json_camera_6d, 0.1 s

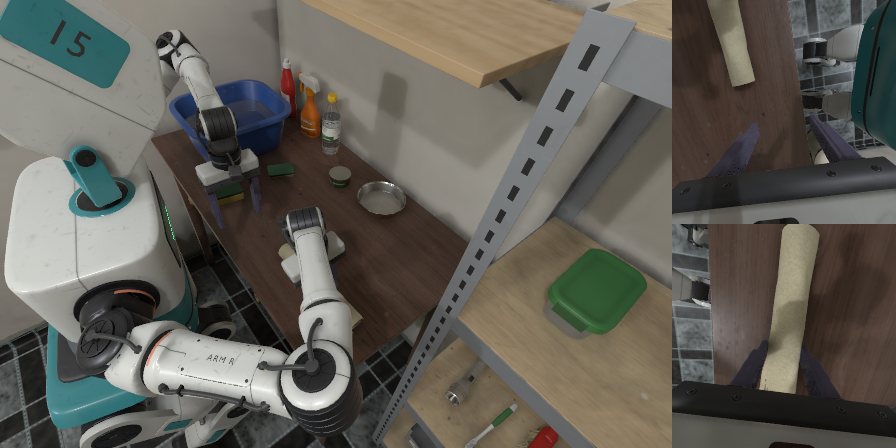R -33 159 845, 9 61 79, 81 -50 30, 53. L -245 -24 892, -4 68 73, -81 40 -42, 88. Base. Camera 769, 5 -68 -73
{"right": {"position": [-0.033, 0.159, 0.845], "rotation": [-0.579, -0.613, 0.537, 0.810, -0.503, 0.300], "gripper": 0.053}, "left": {"position": [-0.245, -0.024, 0.892], "rotation": [0.579, 0.609, -0.542, -0.815, 0.400, -0.420], "gripper": 0.088}, "base": [0.000, 0.000, 0.000]}

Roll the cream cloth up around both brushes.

{"right": {"position": [-0.049, 0.177, 0.848], "rotation": [-0.580, -0.614, 0.536, 0.811, -0.502, 0.302], "gripper": 0.043}, "left": {"position": [-0.246, -0.023, 0.892], "rotation": [0.579, 0.609, -0.542, -0.815, 0.401, -0.420], "gripper": 0.088}, "base": [0.000, 0.000, 0.000]}
